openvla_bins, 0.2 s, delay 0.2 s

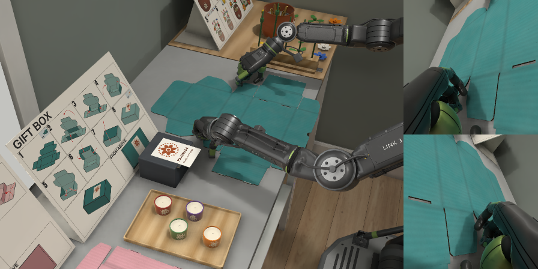R 157 -170 1657, -23 69 68, -83 22 -51, 31, tips 16 15 107, 16 78 108, 6 43 74, -10 40 66, -22 39 60. L 18 31 1417, -22 64 73, 17 77 -62, 31, tips 16 -15 107, 16 -79 108, 6 -43 74, -10 -40 66, -21 -39 59. Base. Camera 948, 1 -76 -65

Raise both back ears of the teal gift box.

127 128 125 128 128 128 81 128 128 129 128 128 128 128 128 128 128 128 128 128 128 128 129 125 128 128 128 128 82 128 128 128 128 128 128 128 128 128 128 128 128 128 128 128 128 128 128
